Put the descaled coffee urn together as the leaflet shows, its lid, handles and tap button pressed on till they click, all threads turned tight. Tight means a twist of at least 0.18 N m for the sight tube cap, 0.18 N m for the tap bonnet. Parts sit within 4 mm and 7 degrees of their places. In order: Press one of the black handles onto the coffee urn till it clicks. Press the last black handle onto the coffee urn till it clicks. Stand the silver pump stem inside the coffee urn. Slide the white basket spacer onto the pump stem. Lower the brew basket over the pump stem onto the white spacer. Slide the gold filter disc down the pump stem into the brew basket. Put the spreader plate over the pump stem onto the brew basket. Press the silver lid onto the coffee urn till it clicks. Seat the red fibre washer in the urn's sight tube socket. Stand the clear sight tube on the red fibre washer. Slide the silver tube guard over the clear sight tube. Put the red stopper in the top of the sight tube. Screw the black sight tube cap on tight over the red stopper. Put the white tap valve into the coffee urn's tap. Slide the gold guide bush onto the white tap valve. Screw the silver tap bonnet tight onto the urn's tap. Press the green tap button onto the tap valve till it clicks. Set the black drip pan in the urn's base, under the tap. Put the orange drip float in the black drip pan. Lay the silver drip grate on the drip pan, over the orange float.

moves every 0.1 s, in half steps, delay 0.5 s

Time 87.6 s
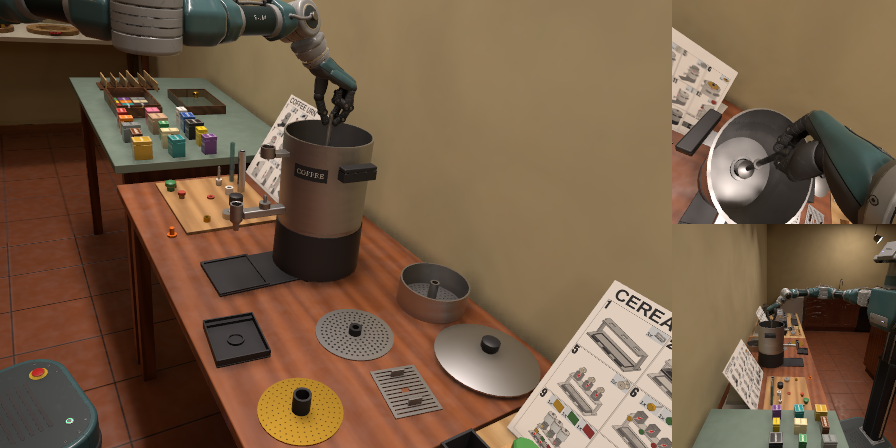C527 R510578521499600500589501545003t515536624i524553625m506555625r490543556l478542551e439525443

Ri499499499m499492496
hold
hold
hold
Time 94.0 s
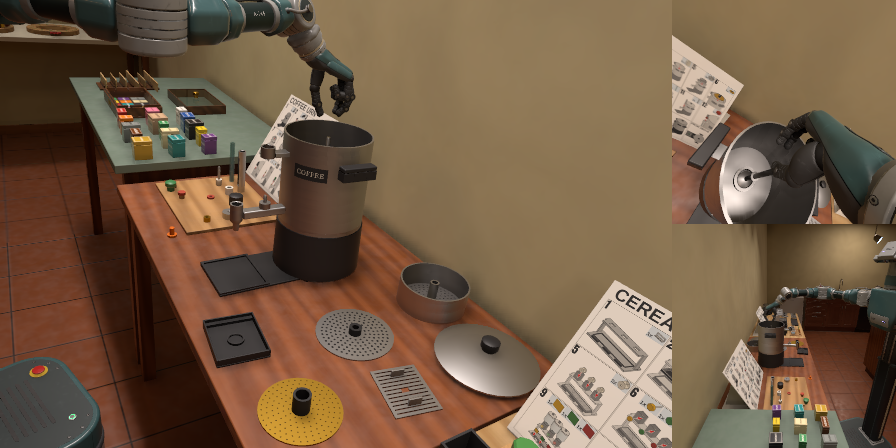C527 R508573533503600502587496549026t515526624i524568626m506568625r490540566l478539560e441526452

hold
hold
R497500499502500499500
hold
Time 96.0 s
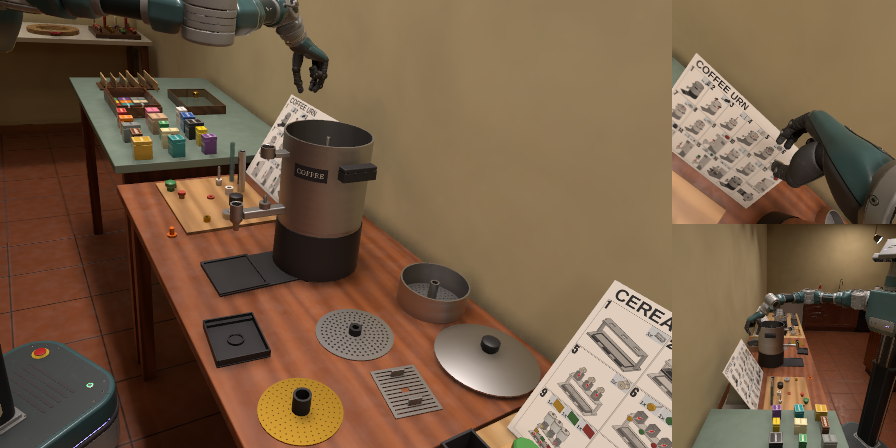C527 R493577596503600500576498564026t515526624i524568626m506568625r490540566l478539560e448529500

R452574513503530503500e472584529
R454580502504534505500e465590521
R458584490506540504500e458594513
R461588474506544504500e451596505
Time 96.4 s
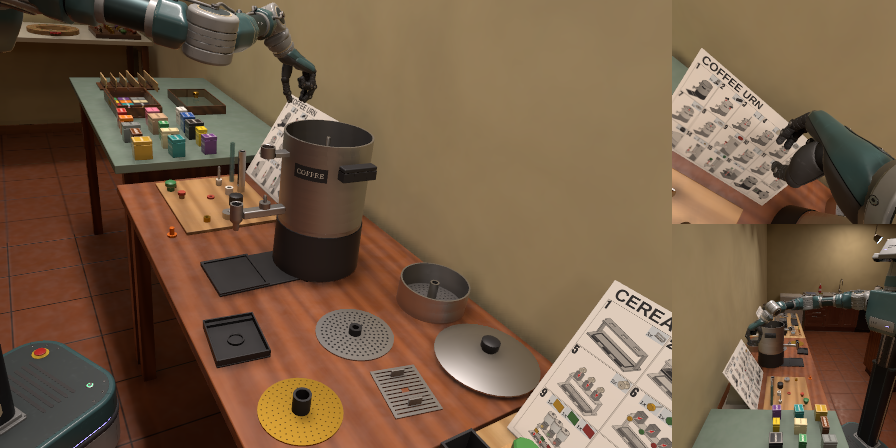C527 R486587602503600498582499557026t515526624i524568626m506568625r490540566l478539560e447539508

R465588457504548505500e445592497
R469588443502550506500e441588490
R473586431501552504500e436584483
R475584420499552503500e434576477
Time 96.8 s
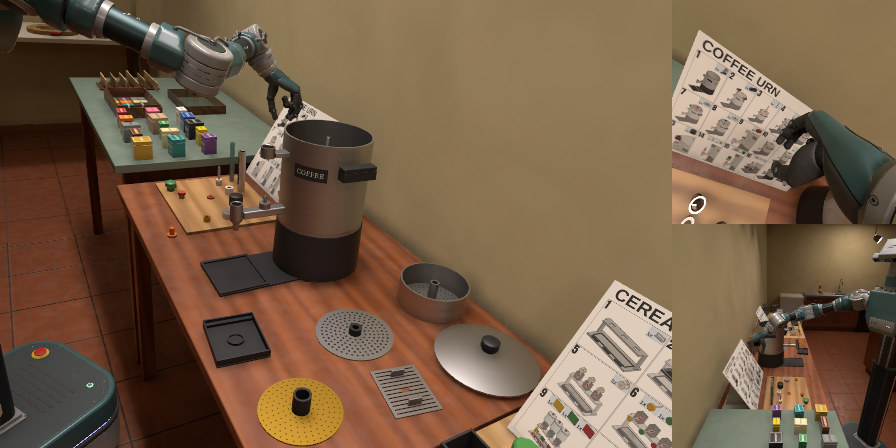C527 R477602606500600500592500539026t515526624i524568626m506568625r490540566l478539560e442556513

R478580412498552501500e437566472
R479572408496550499500e438558471
R479564408493544498500e443548472
R479554414493540498500e450538474
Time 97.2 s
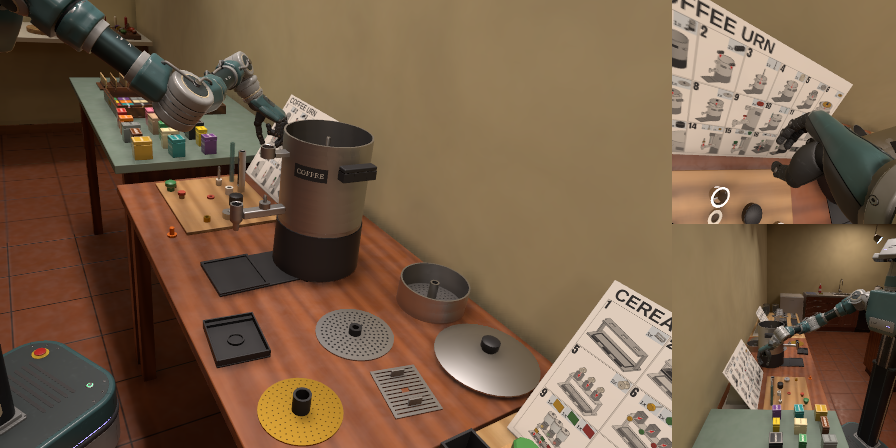C527 R470620598497600505600503507026t515526624i524568626m506568625r490540566l478539560e431575512

R483542423493534498500e458528477
R485532437493526498500e468522482
R488522455495518498500e476514487
R492512473497512497500
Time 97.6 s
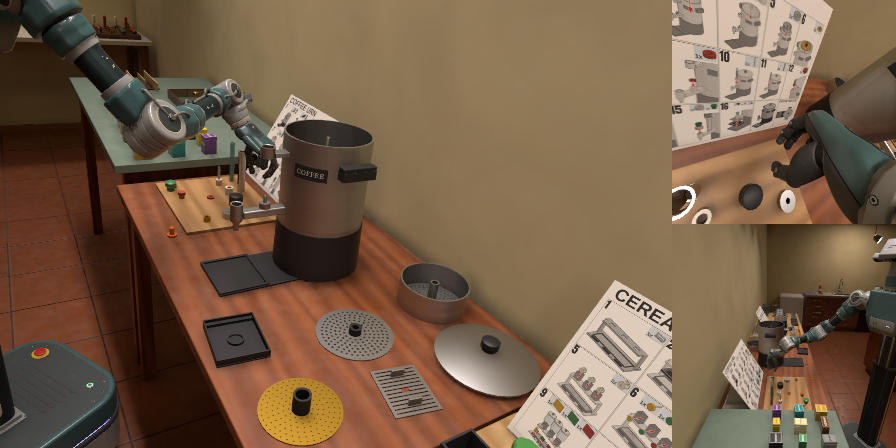C527 R466636581498600505595504470026t515526624i524568626m506568625r490540566l478539560e418589506

hold
hold
hold
hold
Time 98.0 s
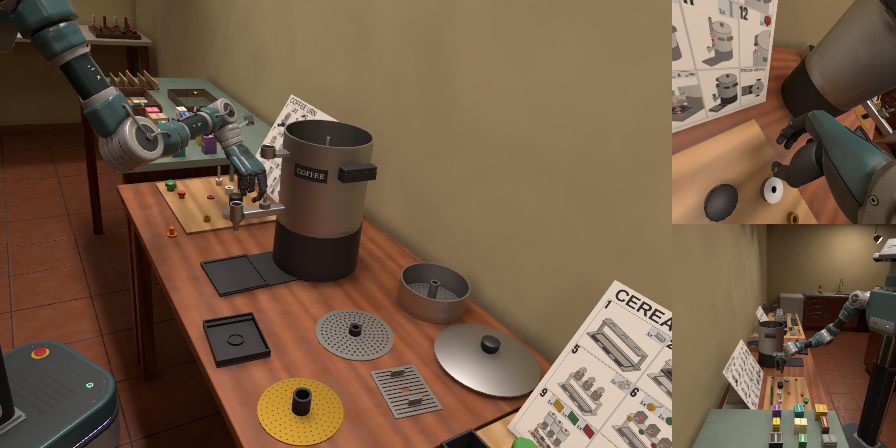C527 R463645565499600502585502448026t515526624i524568626m506568625r490540566l478539560e408595500

hold
R488496519t500494501i500506500m500506501
R477494541t500493501i500507500
R466492564t500494500m500506500
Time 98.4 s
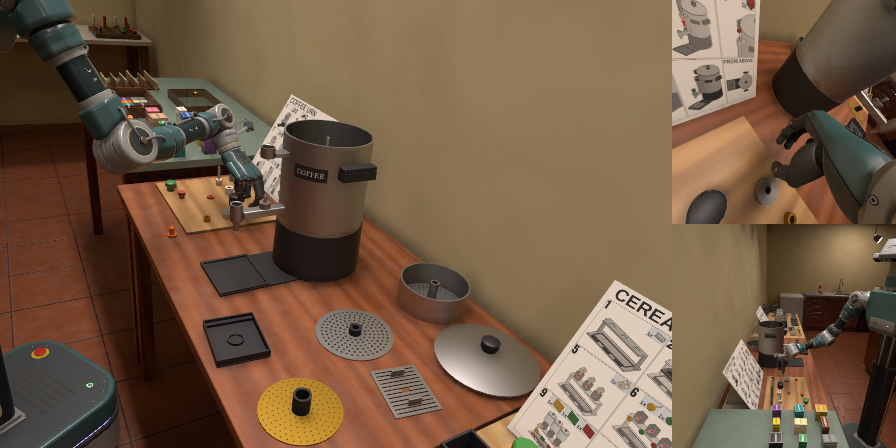C527 R463647562501600500582500443026t515526624i524568626m506568625r490540566l478539560e407596499

R460492576498500501500
R453490592
R449490600
R447492600
R451498593
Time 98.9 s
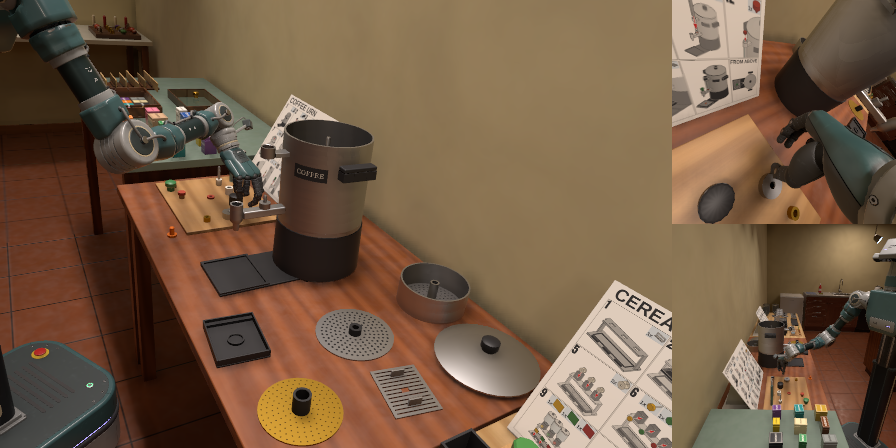C527 R461647566501600500583500444034t515522625i524572626m506572626r490540566l478539560e406597503

R457506580
R466512564
R478518540500498500500
R488522519
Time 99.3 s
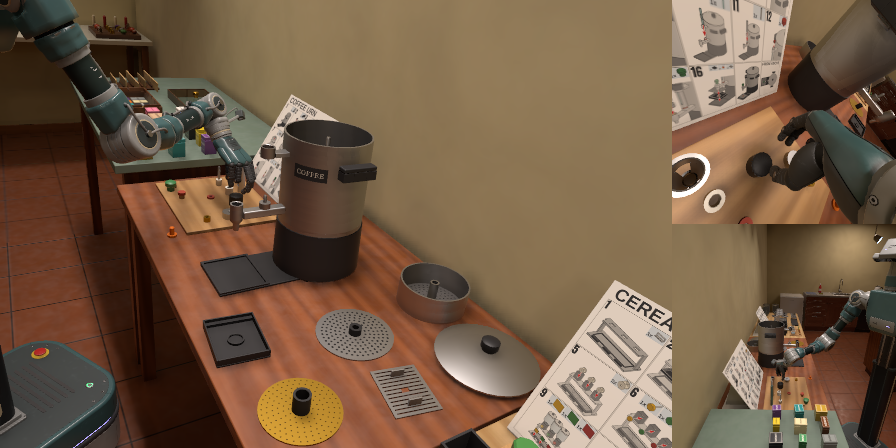C527 R452645583500600500582500443040t515520624i524575626m506575625r490540566l478539560e402597519

R493516505
R496508499
hold
hold
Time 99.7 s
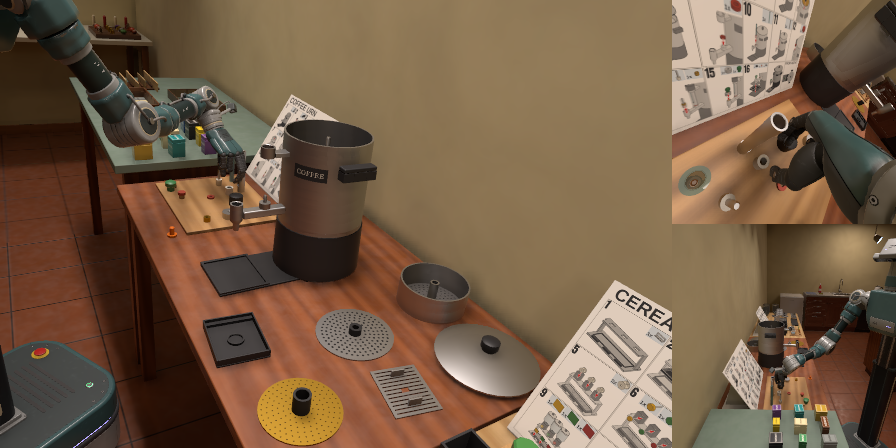C527 R443647600500600499582500443040t515520624i524575626m506575625r490540566l478539560e397595535

hold
R501514497502502499500e506498500
R503530497503502497500
R502536495
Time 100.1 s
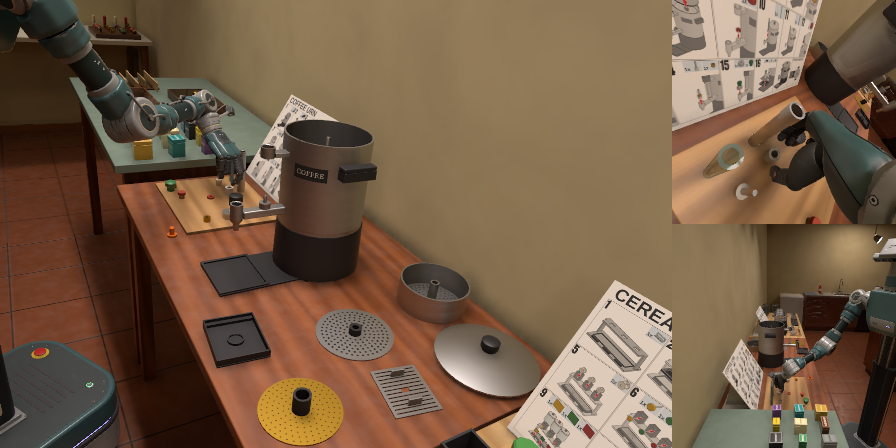C527 R442650603500600499583500444040t515520624i524575626m506575625r490540566l478539560e396594538

R499530498
R497516499
hold
hold
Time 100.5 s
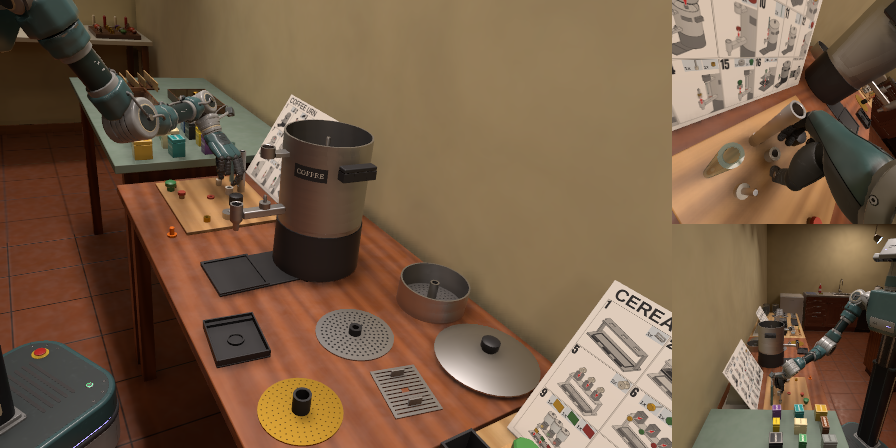C527 R442651603500600500583500444040t515520624i524575626m506575625r490540566l478539560e396594538

hold
hold
hold
R500500500
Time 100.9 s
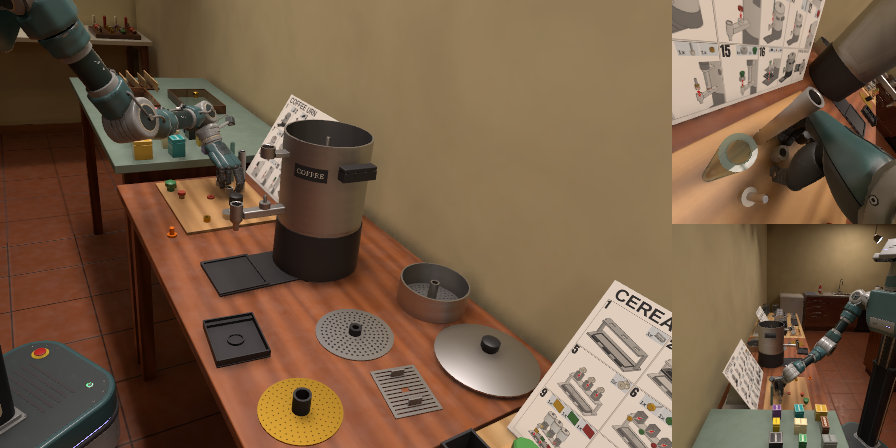C527 R443658602501600501582499443040t515520624i524575626m506575625r490540566l478539560e395594538

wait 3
Rt500506500i500494500m500495500
Rt500511500i500488500m500489500
Rt500512500i500487500m500488500
Rt500501500i500498500m500499500
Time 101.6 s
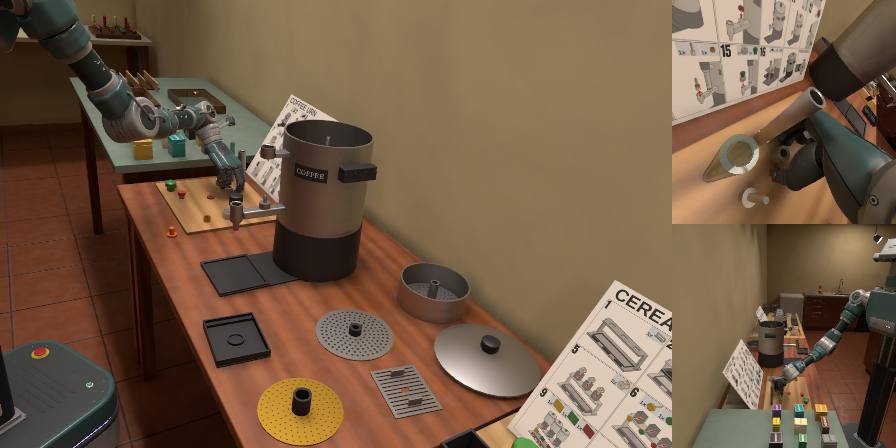C527 R443658602501600501582499443040t515520624i524575626m506575625r490540566l478539560e395594538

Rt501506499i499497499m500498499r500500499l500500499
Rt501511497i499496498m500496498r500500497l501500497
Rt502515496i499492498m499492498
Rr500500497
R499488498t501511497r500500497l501501497
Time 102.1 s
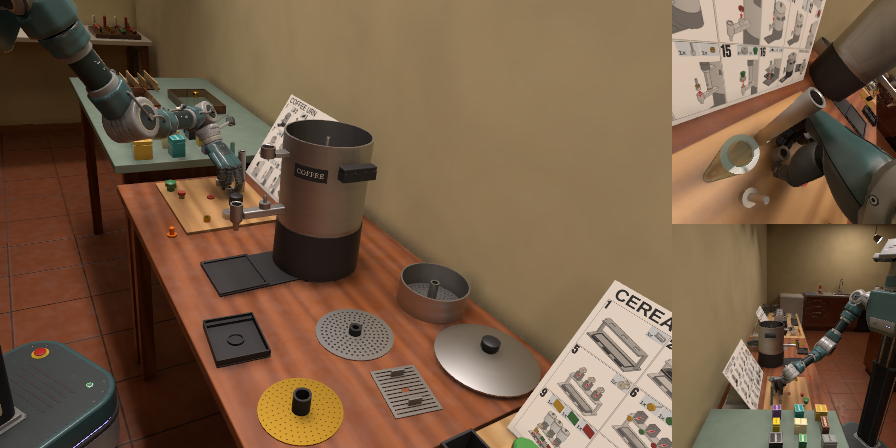C527 R443658602501600501582499443021t515528624i524565626m506566625r490540566l478539560e395594538

R499468498
R505446490500498500500i499494498r500500497
R515432477500494500500r500501497l500500498
R527424463500488500500
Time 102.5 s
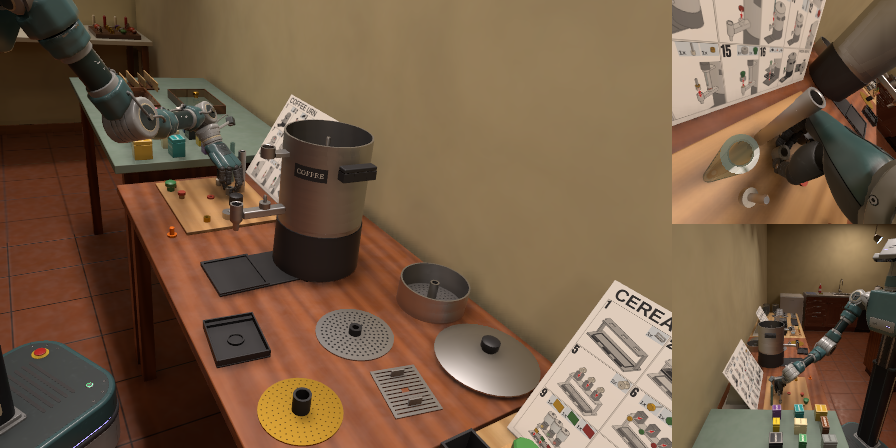C527 R443658602501600501582499443017t515532624i524563625m506565625r490540564l479539557e395594538

R537418455500484500500r500501497l500500498
R542416446500482500500e549492437
R545416443500482500500e553486436
R545418443500480500500t500512497r500501499l500501499e551482436
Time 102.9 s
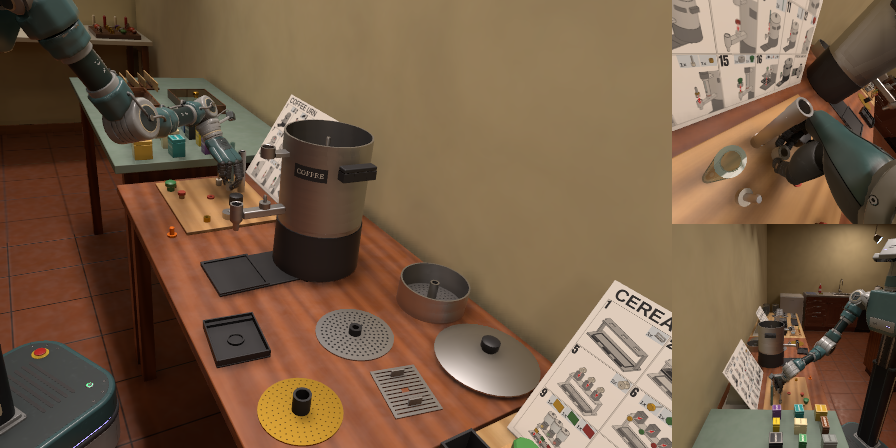C527 R444652602501600501583500444016t515532624i524562625m506564625r490540561l479540555e397595536

R547416442498480501500e550480439
R546416440498480501500t499508498i499497499m501496498e548474440
R546416440500482500500r499501499l500501499e546470440
R546416440500480500500
